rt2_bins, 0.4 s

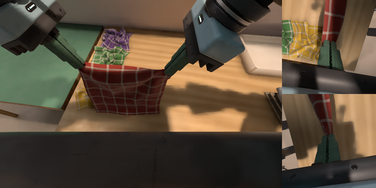R 371 -70 1025, 4 36 -93, 99 -10 0, 2. L 388 152 1030, -4 -31 -95, -99 12 1, 2. Base. Head 0 62. Camera 201 0 1218, 47 0 -88, 0 -100 0

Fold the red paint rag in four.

0 151 100 171 127 128 136 252 150 107 169 126 128 135 253 128 128 128 128 128
